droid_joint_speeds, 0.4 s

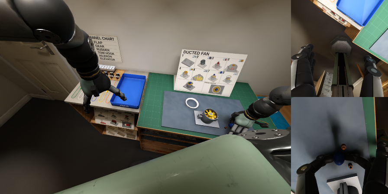R joints 22 117 -73 116 -37 5 -43, 206 -601 858, 0 0 -100, -75 66 0, 20, tips 0 -21 128, 23 95 135, 0 17 130, -23 92 138. L joints 132 24 -106 121 -71 33 -82, 405 67 1121, 0 0 -100, 0 -100 0, 126, tips 0 76 145, 23 -74 147, 0 -74 147, -23 -74 147. Torso joints 750. Base. Camera 125 -23 1469, 59 -17 -79, -28 -96 0

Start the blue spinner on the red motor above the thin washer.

[0.01, 0.05, 0.03, 0.03, -0.03, 0.03, -0.01, 0.95, 0.000, 0.000, 0.000, 0.000, -0.020, 0.011, 0.000, 0.000, 0.000, 0.000, 0.000, 0.000, 0.00, 0.00, 0.00, 0.00, 0.00, 0.00, 0.00, 0.00, 0.000, 0.000, 0.000, 0.000, 0.000, 0.000, 0.000, 0.000, 0.000, 0.000, 0.000, 0.000, 0.000, 0.000, 0.000, 0.000]
